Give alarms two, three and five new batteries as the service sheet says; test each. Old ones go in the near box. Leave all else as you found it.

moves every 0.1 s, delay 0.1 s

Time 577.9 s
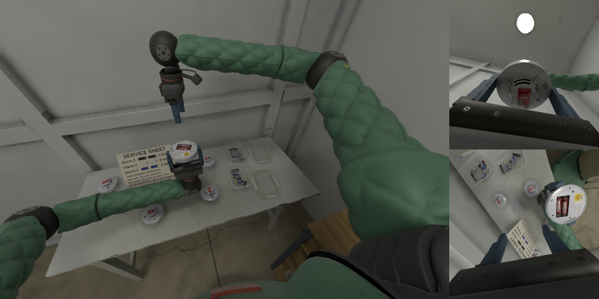C543 R457574376500600500503500400072e582534378 L462592348500400500596500529099e353620291 E483542

R511502445500504500500
R510505450500504500500
R507506462499503500500
R504510476499502500500
R501509489
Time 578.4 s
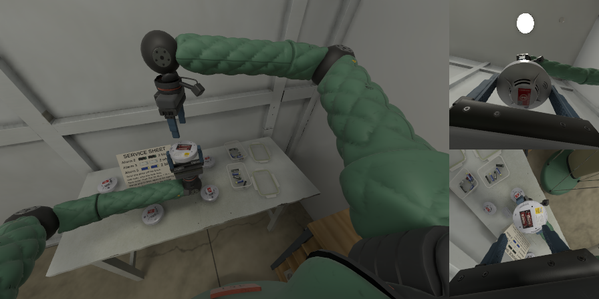C543 R462574352499600501496501400072e584531378 L462592349500400500596500529099e353620292 E483542

R501504495
hold
R500498498500501500500
hold
R500499499500500500500
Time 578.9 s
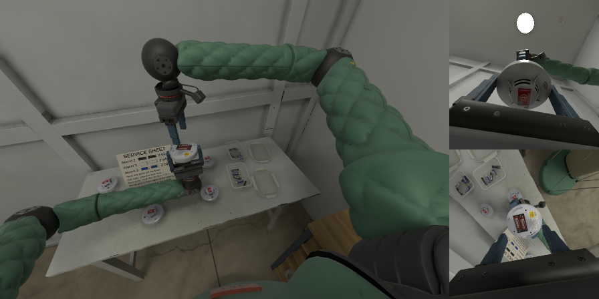C543 R462577349499600500494500400072e584533377 L462592349500400500596500529099e353620291 E483542

R500499499
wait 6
R500499498
hold
hold
hold
R499504496498500495460
R497510494496500490460
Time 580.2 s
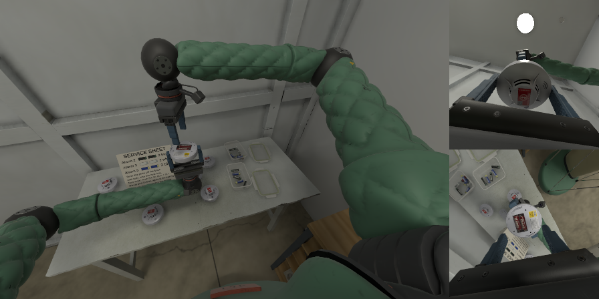C543 R462577349499600500494500400072e584533378 L462592349500400500596500529099e353620292 E483542

R495515492494499486460
R495518491493499484500e466502505
R495518492494499486500e470495503
R497517494496500489500e475487500
R500514495498500494473e485494500
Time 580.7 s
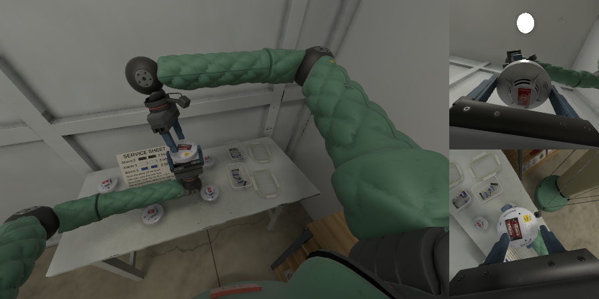C543 R460586346523597490494491401053e570532379 L462592349500400500596500529099e354620291 E483542

R501511497499500498500e493504501
R502507499e497507501
R501505499500500500500e499509502
R500503499e496508501
R499502499
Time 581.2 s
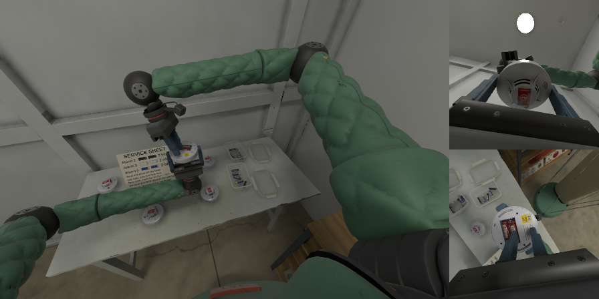C543 R459592345529595487494489401027e565530380 L462593349500400500596500529099e353621291 E483542

R498501499
R497501499
R496501498
R496501499
R497501499
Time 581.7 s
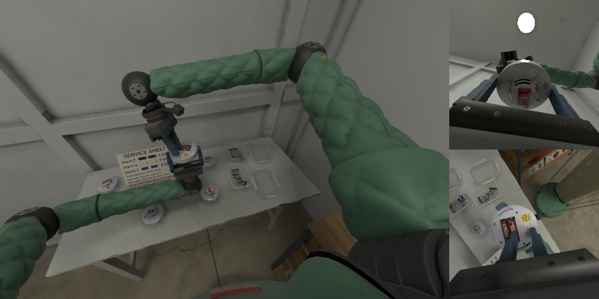C543 R458591345530595488493489401027e564530380 L462593349499400500596499529099e354621291 E483542

R497500499
R499498498
R501496498
R502492498
R503488500501500502500
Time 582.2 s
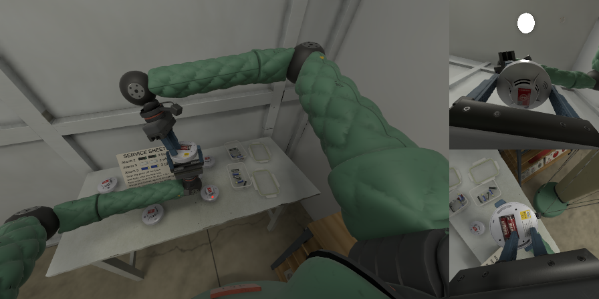C543 R457591345529595488494489401026e563530380 L462592349500400500596500529099e353620291 E483542

R507487506505500506500
R512489510508500512500
R518491509508501516500
R521494506506501517500
R517503502503500513500
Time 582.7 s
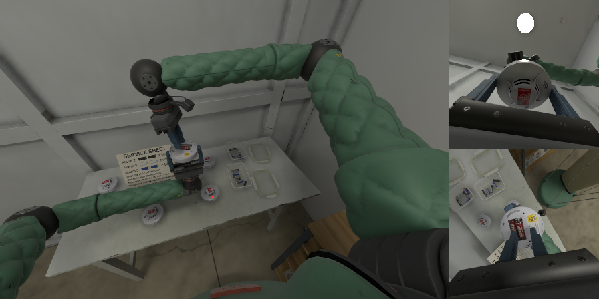C543 R462586348514599497494497400026e577528378 L462592348500400500596500529099e354620292 E483542

R511510499501500508500
R505514498500500504500e512513499
R500514499
R499508499
hold
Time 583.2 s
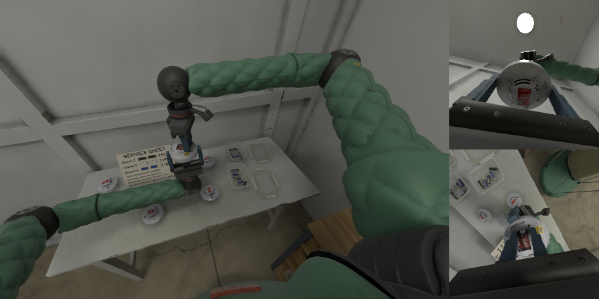C543 R467592349500600499494499400026e589534377 L462592349500400500596500529099e353620292 E483542

hold
R501499498500500500474
R500499498
hold
hold
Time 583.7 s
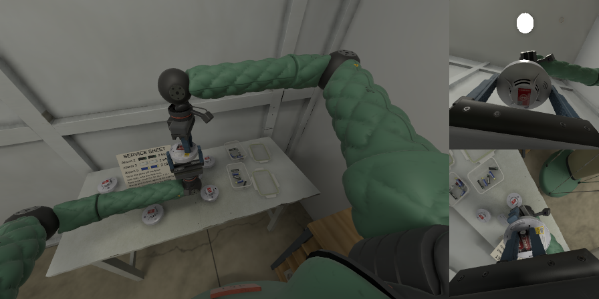C543 R467592349500600499494499400014e589534377 L462592349500400500596500529099e353620292 E483542

hold
hold
R500494498
R501487499500501500500
R503478500500504500500
R509476503500509501500
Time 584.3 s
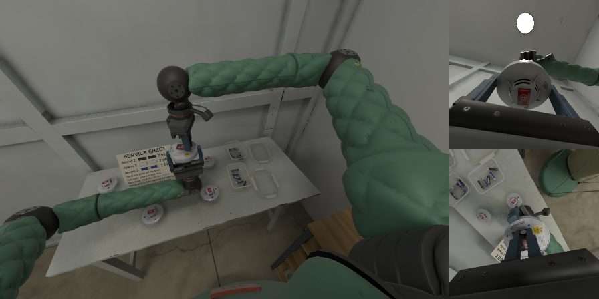C543 R467590349500600499494499400013e589533376 L462592349500400500596500529099e353620292 E483542

R526488510500514502500
R544504518501518503500e555510484
R556514524501520504500e566516477
R559517524501520503500e566517473
R554520522502520502500
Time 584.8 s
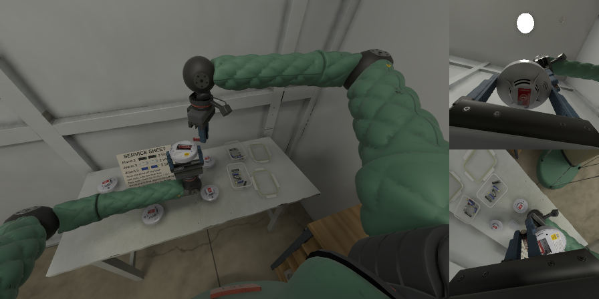C543 R484588357496600500467499406013e611534369 L462592349500400500596500529099e353620292 E483542

R547524520502520502500
R539531518502520502500
R531536514503520502500
R525541511503520502500e524521484
R521546509503520502500e520521487
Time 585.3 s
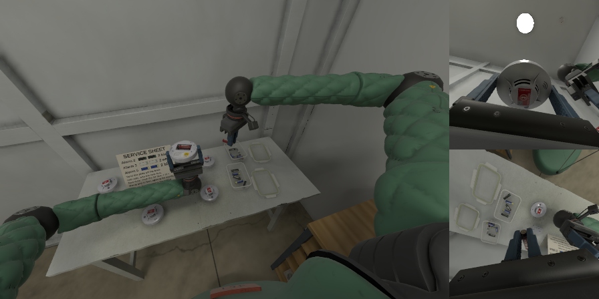C543 R507603368492600506435500424013e637545355 L462592349500400500596500529099e352620292 E483542

R518548508503520502500e514524490
R514550506503519502500e508524493 Le501504501
R511554505503519502500e503525497 Le502503500
R509556504504520501500e499525500 Le502497503
R508559502503519501500e495527502
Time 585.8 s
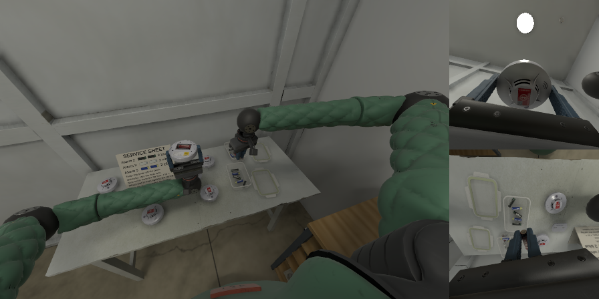C543 R517630372492599514412500453013e644556349 L461592349500400500596500529099e352621291 E483542

R505558502503515501500e494529503
R503559501502512501500e490529505
R502558500502508500500e488528506
R500551499501504500500e488524506
R500544498e489523504
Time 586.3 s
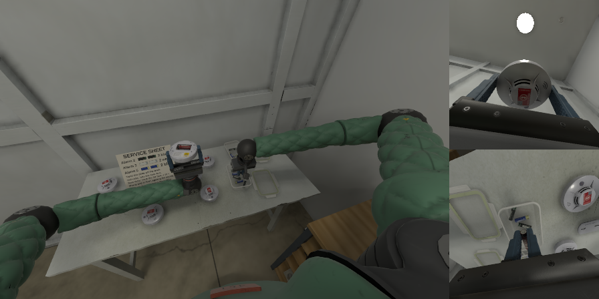C543 R520663374496598519402500478013e642571350 L462592349500400500596500529099e352620292 E483542

R499536498e491519504
R500527498501500500500e491514504
R500519499
R499513499
R499506499
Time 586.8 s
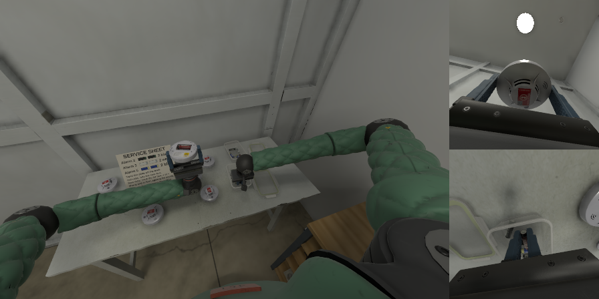C543 R520682374496598520402500479013e638579351 L462592349500400500596500529099e352620292 E483542

R499501499
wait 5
R499498499
hold
hold
hold
R499498499500500500513
hold
hold
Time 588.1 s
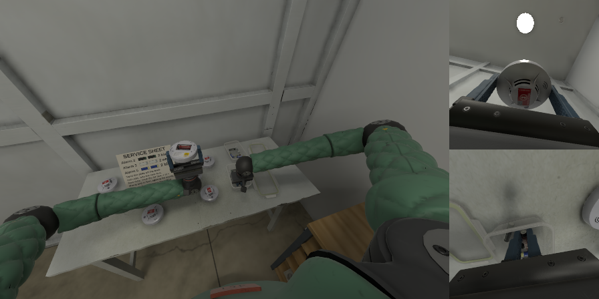C543 R520684374496598520402500479013e638580351 L462592349500400500596500529099e352620292 E483542

hold
R500496499
R500491499
R500482499
R499472499
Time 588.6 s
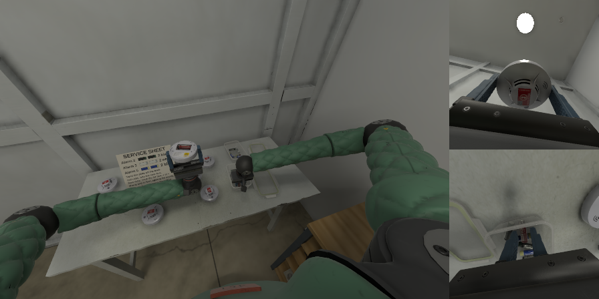C543 R520682374496598520402500479026e638580351 L462592349500400500596500529099e352620292 E483542

R499458499500498500500e503481501
R499445498499494500500e508473499
R498434498498490499500e509471498
R496433496497486499500e506470499
R494435496497483499500e504471500
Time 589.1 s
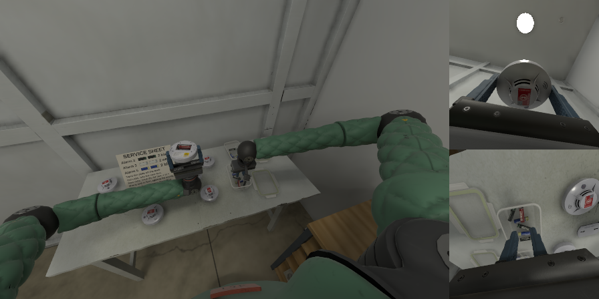C543 R519658374494598519404500471026e643568349 L462592349500400500596500529099e352620292 E483542

R493435496497482498500e501472502
R491436495497482498500e497475504
R489437494497482498500e494476506 Le502500502
R486439493498481498500e488477509
R484442492498481498500e485475511
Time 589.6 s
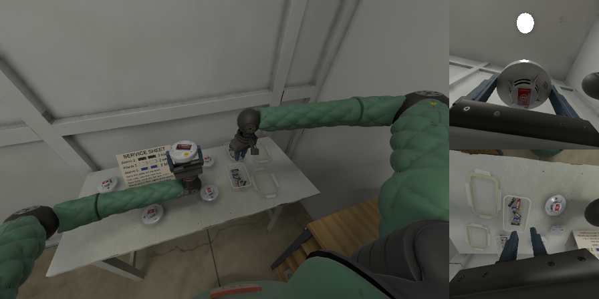C543 R516624372492599511419500442026e644553349 L462592349500400500596500529099e352620292 E483542

R480445490497482498500
R477448489497483498500
R472451487498482497500
R468457485499482497500
R459463482498482497500e455479527
